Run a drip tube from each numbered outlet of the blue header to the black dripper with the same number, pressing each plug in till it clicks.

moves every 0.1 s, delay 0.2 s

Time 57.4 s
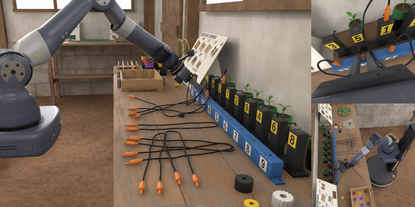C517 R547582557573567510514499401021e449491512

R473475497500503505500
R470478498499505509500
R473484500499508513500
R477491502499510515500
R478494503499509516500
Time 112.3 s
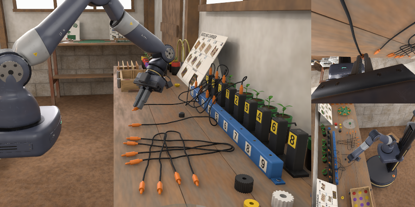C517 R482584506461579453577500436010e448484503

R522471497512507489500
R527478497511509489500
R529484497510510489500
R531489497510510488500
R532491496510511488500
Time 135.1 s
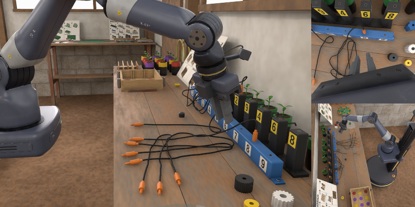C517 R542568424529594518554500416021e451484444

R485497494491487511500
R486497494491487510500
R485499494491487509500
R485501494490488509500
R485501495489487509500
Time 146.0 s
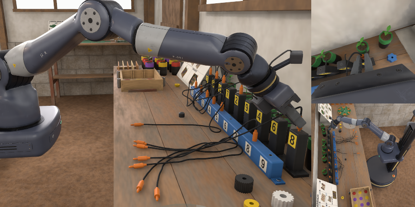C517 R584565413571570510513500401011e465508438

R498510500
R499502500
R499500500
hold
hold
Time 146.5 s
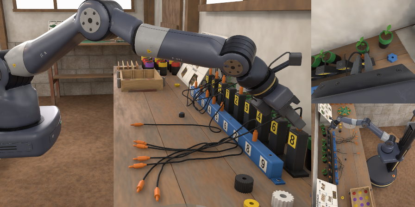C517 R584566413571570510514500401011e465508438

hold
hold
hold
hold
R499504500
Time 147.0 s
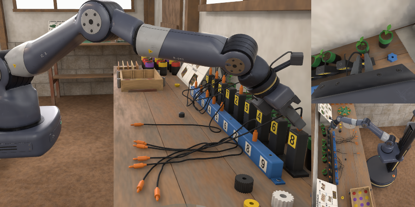C517 R584566413570571510514500401011e466509438

R498508500
R498515500
R498519501
R498510500
R498497500
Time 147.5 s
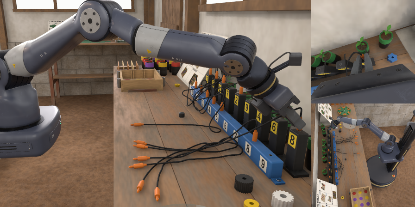C517 R584566413571569510513500401011e465508438

R498495500
R498494500
hold
hold
hold
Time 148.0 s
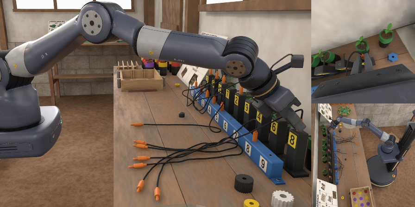C517 R584567413570571510514500401011e466509438

hold
hold
R499499500
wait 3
R498499501500500500510
hold
R499498500
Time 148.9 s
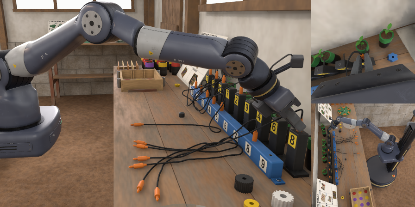C517 R584567413570571510514500401011e466510438

hold
R496495500
R487485499
R478477498500500501500
R469478498499499506500
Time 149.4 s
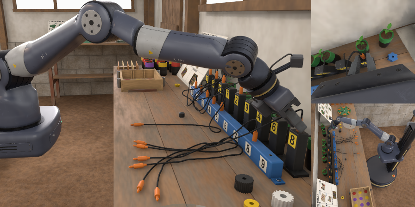C517 R583567413570571510514500401021e465509438

R464484500499499510500
R464493502498498514500
R466501503497498517500
R468503503497498519500
R468503504497498519500
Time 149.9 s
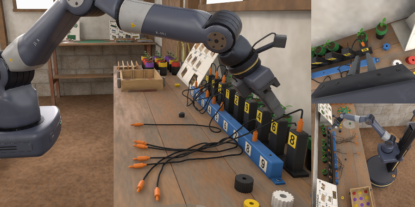C517 R568558412560579509515500401021e457493440

R468503504497499518500
R467503504497499518500
R467504503497498519500
R467505503497498519500
R467507503496498519500
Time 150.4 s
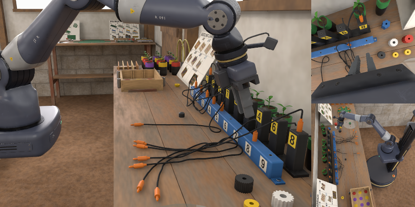C517 R551560414531595506518500402021e456490442

R467508503496498518500
R467510504496499518500
R467511504496499518500
R468512504496498518500
R468514503496498519500
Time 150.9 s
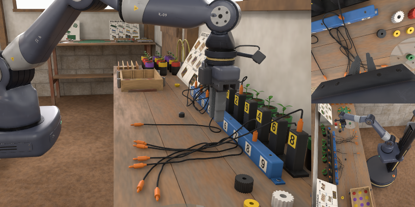C517 R533564415497600499521500402021e457491444

R468516503496498518500
R468517503496498518500
R468518504496499518500
R469520504496499517500
R468520503495498517500
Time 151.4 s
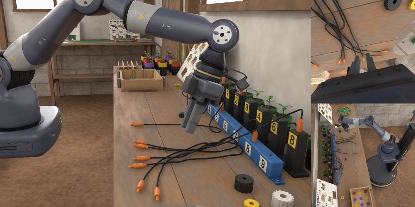C517 R516573417465593491524500403021e460494447

R470519503495498517500
R474516503496499515500
R479513502497499511500
R485509501498499508500
R491505501499500505500
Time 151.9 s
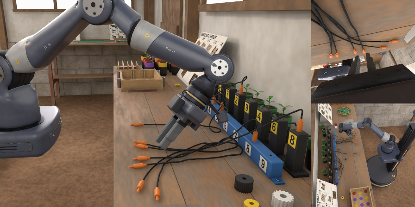C517 R501583419438577483527500404021e464500449

hold
R498500500500500500500
hold
R499499500
hold
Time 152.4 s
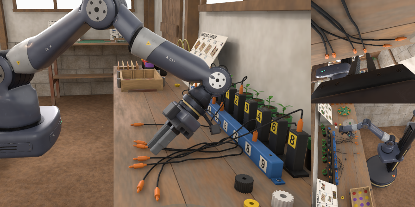C517 R496586419432571481527500404021e466502449

hold
R493502497500502500500
R486506493500504500500
R482509491500505500500
R482511492500505500500
R487511494
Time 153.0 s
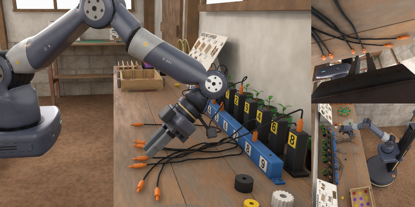C517 R493588417431571484524500403021e465501447

R494510497500501500500
R498509499
R499507500
R499504500
R499503500
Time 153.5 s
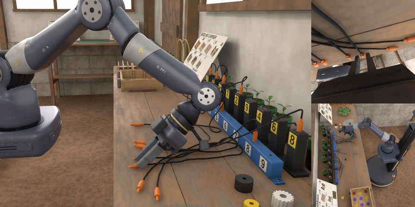C517 R489594415431571486520500402021e465502444

hold
hold
R499500500500500499480
hold
hold
hold
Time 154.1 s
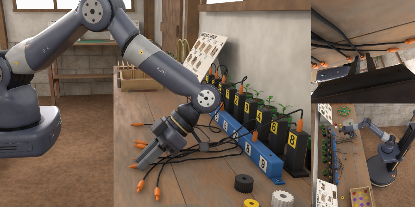C517 R489595415431571486520500402019e465503444

hold
hold
R499485501501500496500
R501471500502500491500
R510467499503501486500
R520473498503501483500
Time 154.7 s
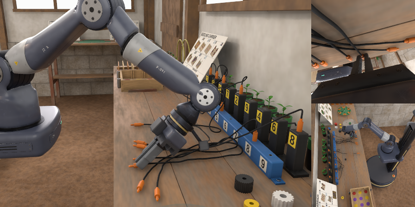C517 R489593415433573486520500402011e463500444

R528482498503501482500
R532488498504501481500
R533491497504501481500
R534492497503501481500
R534492497503501481500
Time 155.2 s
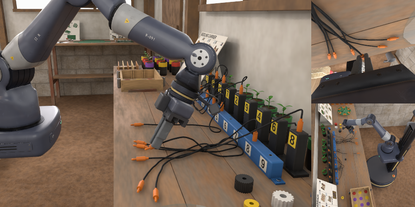C517 R500580414458590492518500402011e455488445

R534492497503501481500
R534492497503501481500
R534492498503500481500
R535492497503500481500
R534492497503501481500
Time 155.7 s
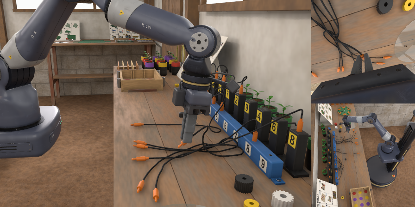C517 R519576413491600498517500401011e452486443

R534492498503501481500
R534491498503501481500
R534492497503501481500
R534492497503501481500
R535492498503501481500
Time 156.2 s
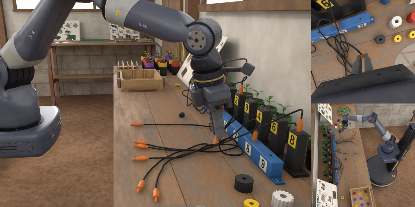C517 R539572411526596504516500401011e451486441

R535494498503501481500
R535501499503500480500
R533508501502500482500
R527514502501501486500
R518516503501500490500
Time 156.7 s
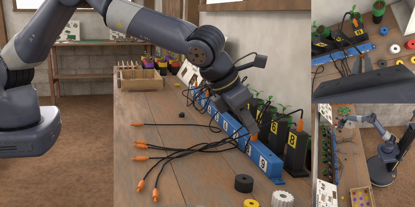C517 R558569410558581509514500401011e454490438

R510512502501500494500
R505507501501500497500
hold
hold
hold
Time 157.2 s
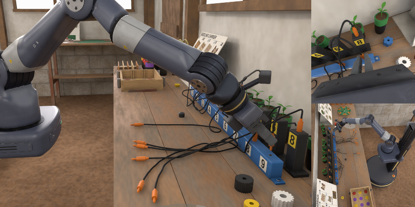C517 R568576410570571510514500401011e458497437

hold
R499499501
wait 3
R499503500
R499506500
R499507500
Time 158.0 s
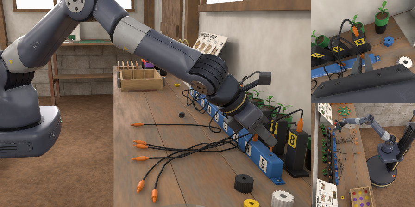C517 R568576411570570510514500401011e458497437

R498506500
R498507501
R498508501
R498510501
R498513501
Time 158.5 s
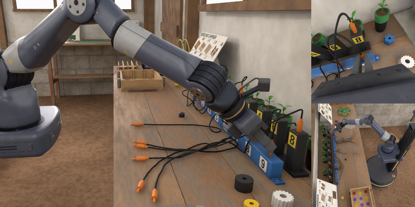C517 R568580410571570510514500401011e459498436

R497515501
R497517502
R498510501
R499500501
R498497501
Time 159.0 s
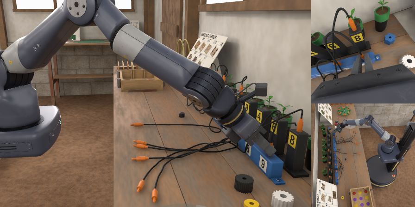C517 R568582410572568510513500401011e459499436

hold
R498496501
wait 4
R499499501
hold
hold
hold
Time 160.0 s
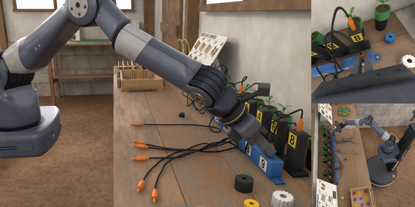C517 R568582410570570510514500401011e460500436

R499499501500500500510
hold
hold
hold
R495495499
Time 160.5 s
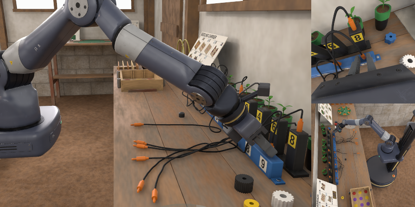C517 R568582411570571510514500401021e460500436

R486485498
R478477497500498501500
R472476496499495505500
R470479495498492509500
R473486496497489512500
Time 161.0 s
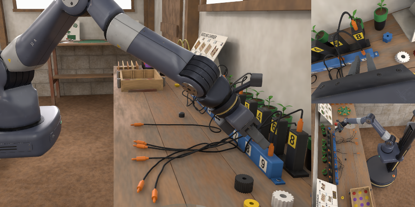C517 R561576410569572511516500401021e456494436

R477491495497487514500
R479494495496487515500
R479494495495488514500
R479494495494488513500
R480494495494487513500
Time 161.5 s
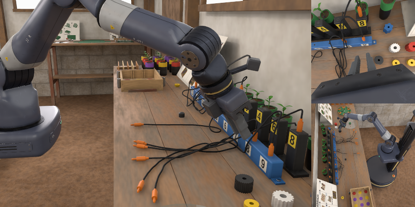C517 R548570407547586518536500407021e451489435

R480494495494487513500
R480494496493488512500
R479495496492487512500
R480496496492487512500
R480498495491488511500
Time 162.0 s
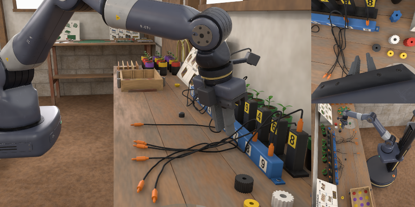C517 R537567404521597515557500418021e452491435

R479499495490488510500
R479500496490487510500
R480501496490487510500
R480503496489488509500
R480505495488488509500
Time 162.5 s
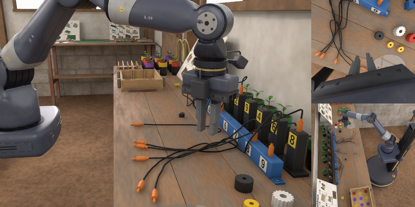C517 R527567402500600500575500434021e453489437

R480506495488487508500
R480507495488487508500
R480509496488488507500
R481511496487488506500
R480513496487487506500
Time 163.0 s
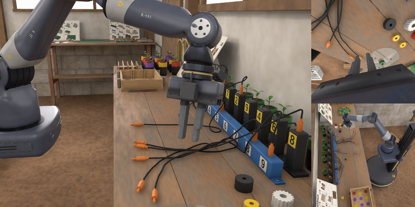C517 R516570399487596476589500453021e451485443

R480515496487487505500
R480516496486488504500
R480516496486488504500
R481515496486487503500
R482515496487488502500
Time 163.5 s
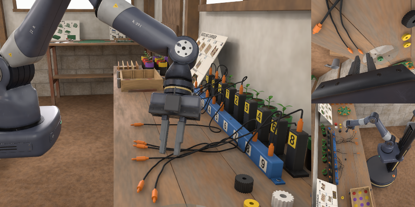C517 R506579396487585450597500475021e449480448

R484513497489490501500
R487510497490492501500
R491506498493494501500
R494504500497497500500
R497502500499499500500
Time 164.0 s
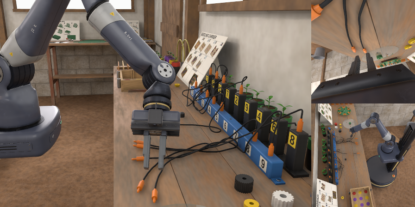C517 R498586394496572431600500494021e448479451

hold
hold
R499499500
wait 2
R500502492
R502505484
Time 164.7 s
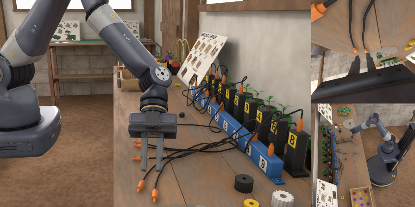C517 R497587394497571430600501496021e448479451

R503508479500499500500
R503510480
R502511486
R501511494
R500509498
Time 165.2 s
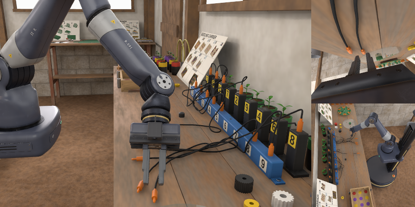C517 R498591386497571430600501497021e450483446

R499507500
R499504500
R500502500
hold
R500501500500500500480
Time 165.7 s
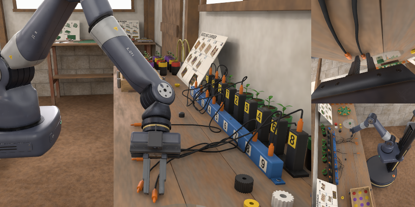C517 R499595385498571430600501497021e453486444

hold
hold
R497501500500500500500
hold
R498501500
hold
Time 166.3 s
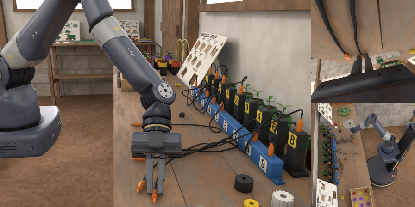C517 R499595385498571429600500497011e453486444

hold
R499485501505500500500
R500471502509501500500
R505468507512505499500
R510475513514509499500
R515483518515512498500
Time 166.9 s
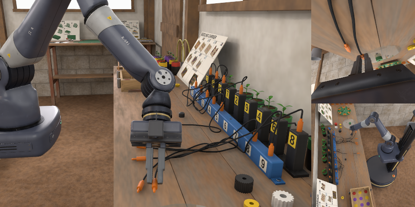C517 R499587385497576436600500496011e449481445

R517490522514513498500
R518494523513513498500
R518495523513514497500
R518495523513514496500
R518495522512514495500
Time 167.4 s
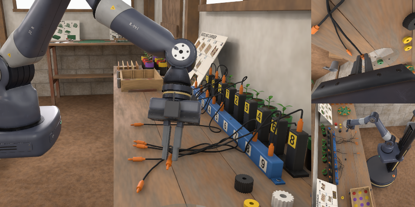C517 R508580396488591459596500473011e448481446

R518495522512514494500
R517494523512514494500
R517494523512514493500
R518495523511514493500
R517495522510514492500
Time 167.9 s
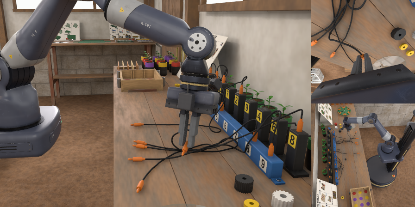C517 R518577409490598484586500449011e452484445

R518494522510514491500
R518493522510513491500
R518494523510513491500
R518494523509514490500
R518494522508514489500
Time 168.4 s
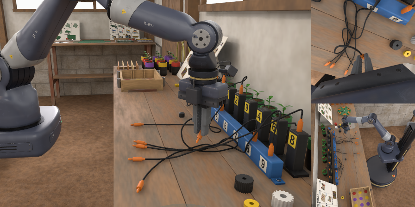C517 R529575421504600504570500429011e453485446

R518494523508513489500
R518494524507513489500
R518494523506514488500
R518494522506514488500
R519493522506513488500
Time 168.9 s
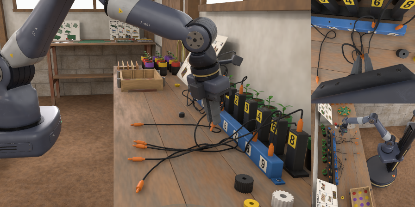C517 R539572434526595515549500413011e451482449

R519493523505513488500
R518494523504514487500
R519496522503513487500
R522502520503511486500
R525509517503509486500
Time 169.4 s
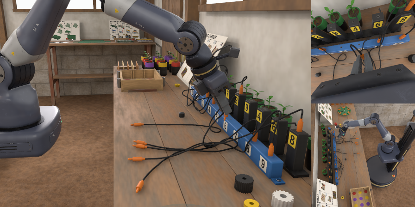C517 R550569446551585513525500403011e448478455

R521514510502505488500
R516515505501502491500
R510512501501501494500
R505507500
hold
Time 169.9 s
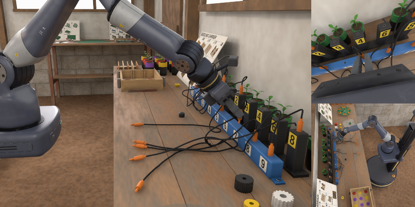C517 R561575453569572510514500401011e453482458

R500499500
hold
hold
hold
hold
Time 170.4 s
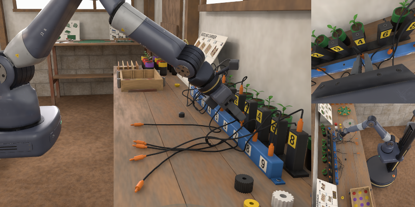C517 R562576453570571510514500401011e455483458

hold
R499502499
R500505498500500499500
R500506499
R499505500
